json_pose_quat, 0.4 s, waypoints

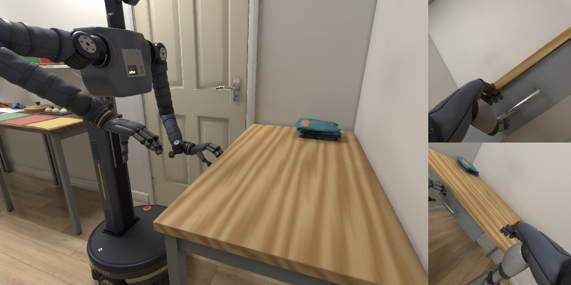R 374 -320 902, 24 9 -97, 91 33 26, 96, tips 15 -12 123, 21 106 124, 4 106 125, -13 107 122, -28 104 102. L 472 55 735, 79 -9 -60, -60 7 -80, 42, tips 15 -18 125, 21 -75 126, 4 -75 125, -12 -76 122, -27 -77 109. Base. Camera 849 -879 1172, -36 88 -32, 93 37 -2
{"right": {"position": [0.374, -0.320, 0.902], "rotation": [0.074, 0.570, 0.811, 0.107], "gripper": 0.096, "thumb": [0.015, -0.012, 0.123], "index": [0.021, 0.106, 0.124], "middle": [0.004, 0.106, 0.125], "ring": [-0.013, 0.107, 0.122], "little": [-0.028, 0.104, 0.102]}, "left": {"position": [0.472, 0.055, 0.735], "rotation": [0.296, -0.595, 0.669, -0.332], "gripper": 0.042, "thumb": [0.015, -0.018, 0.125], "index": [0.021, -0.075, 0.126], "middle": [0.004, -0.075, 0.125], "ring": [-0.012, -0.076, 0.122], "little": [-0.027, -0.077, 0.109]}, "base": [0.000, 0.000, 0.000]}

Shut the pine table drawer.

{"right": {"position": [0.374, -0.320, 0.903], "little": [-0.028, 0.105, 0.102]}, "left": {"position": [0.428, 0.075, 0.772], "rotation": [0.267, -0.625, 0.674, -0.290], "gripper": 0.061, "thumb": [0.015, -0.005, 0.125], "index": [0.021, -0.088, 0.126], "middle": [0.004, -0.088, 0.125], "ring": [-0.012, -0.089, 0.122], "little": [-0.027, -0.091, 0.108]}}
